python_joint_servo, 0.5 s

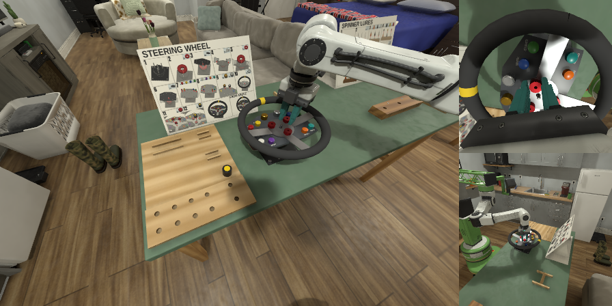R joints 66 86 -85 110 88 -96 -71, 822 -176 111, 0 0 -100, -91 -41 0, 26. Torso joints 382. Base. Camera 512 166 441, 58 -24 -78, -39 -92 0
arm.servo_j([1.159, 1.495, -1.485, 1.914, 1.530, -1.676, -1.241])
arm.gripper.move(0.026)
torso.move(0.382)
base.move(0.000, 0.000, 0.000)

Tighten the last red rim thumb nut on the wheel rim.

arm.servo_j([1.178, 1.494, -1.481, 1.913, 1.529, -1.679, -1.260])
